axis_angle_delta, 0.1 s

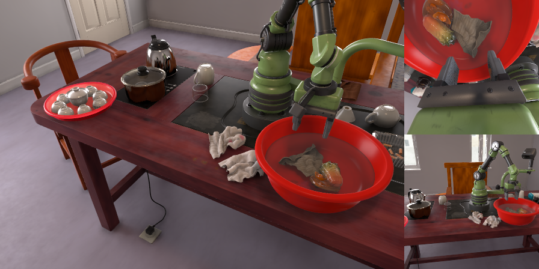R 173 227 153, 0 1 -100, 23 -97 -1, 60. Camera 784 471 593, -56 -57 -60, -69 72 -4

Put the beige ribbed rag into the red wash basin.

position: 0.0 0.0 3.9; rotation: -0.94 0.33 -0.12 0.2
